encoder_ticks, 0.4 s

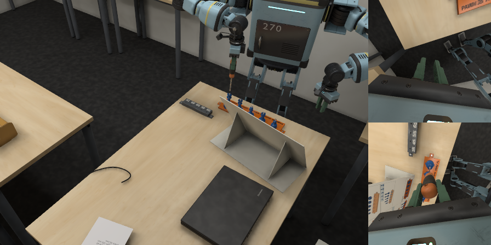R joints 119 46 -105 130 94 -80 -18, 352 -175 1017, 1 0 -100, -99 -17 -1, 33. L joints 92 64 -105 129 -112 73 24, 328 277 866, 0 0 -100, -71 -71 1, 21. Torso joints 482. Base. Camera 1688 98 1898, -67 -27 -69, -37 93 0
3405,2572,857,3524,3116,1136,1847,33,3092,2777,857,3511,770,2877,2317,21,482,0,0,2048

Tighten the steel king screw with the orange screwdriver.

3396,2574,870,3527,3110,1127,1253,0,3092,2777,857,3511,770,2877,2318,21,482,0,0,2048
